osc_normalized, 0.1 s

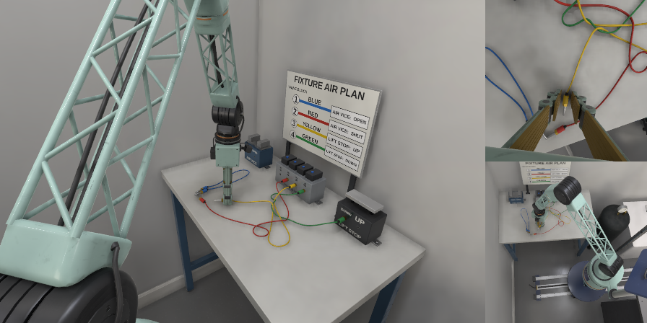R 522 -498 865, 2 3 -100, -86 51 0, 27. Camera -235 -86 1485, 74 -47 -48, -54 -84 0

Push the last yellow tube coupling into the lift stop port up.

[0.000, 0.000, 0.000, 0.000, 0.000, 0.000, 0.92]
